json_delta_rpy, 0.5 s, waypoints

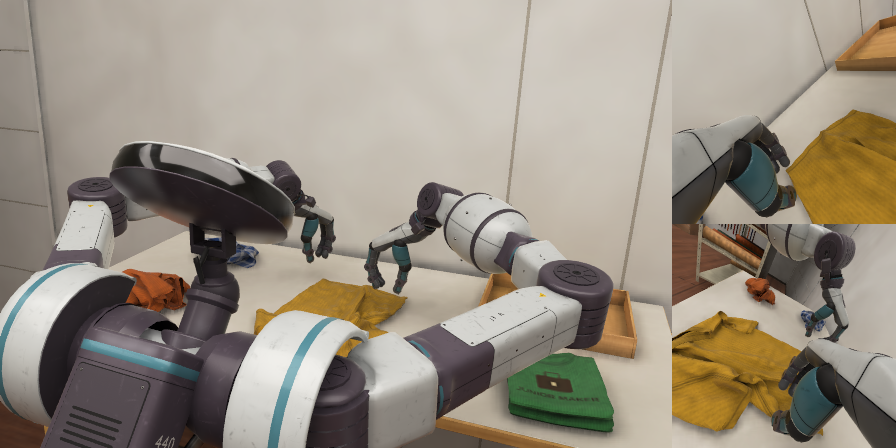R 838 -53 910, 0 0 -100, 23 97 0, 34, tips 21 31 153, 30 85 154, 6 86 155. L 950 191 911, 0 -1 -100, -96 27 0, 31, tips 22 -32 153, 30 -84 155, 6 -84 155. Base. Camera -482 -473 1487, 88 37 -30, 40 -92 3

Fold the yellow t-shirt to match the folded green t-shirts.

{"right": {"position": {"x": 22.9, "y": 18.3, "z": -35.7}, "rotation": {"roll": 0.0, "pitch": -0.5, "yaw": 1.1}, "thumb": {"thumb_x": 0.0, "thumb_y": 0.1, "thumb_z": 0.0}, "index": {"index_x": 0.0, "index_y": -0.2, "index_z": 0.0}, "middle": {"middle_x": -0.4, "middle_y": 0.7, "middle_z": -0.3}}, "left": {"position": {"x": 47.1, "y": -15.4, "z": -46.3}, "rotation": {"roll": 0.2, "pitch": -0.7, "yaw": 8.6}, "thumb": {"thumb_x": -0.1, "thumb_y": -0.2, "thumb_z": 0.0}, "index": {"index_x": 0.0, "index_y": 0.3, "index_z": 0.0}, "middle": {"middle_x": 0.0, "middle_y": 0.3, "middle_z": 0.0}}}
